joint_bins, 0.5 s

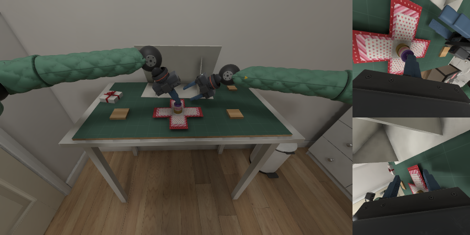R joints 98 53 -99 115 -72 32 -108, 759 -79 71, 27 77 -58, -19 -54 -82, 60. L joints 97 40 -89 117 104 -63 76, 662 -17 89, 1 -50 -87, 1 -87 50, 0. Torso joints 443. Base. Head -1 39. Camera 147 -2 413, 77 -1 -64, -1 -100 0

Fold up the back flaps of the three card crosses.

126 125 126 128 123 124 131 139 127 128 128 128 127 128 128 2 128 128 128 128 128 128
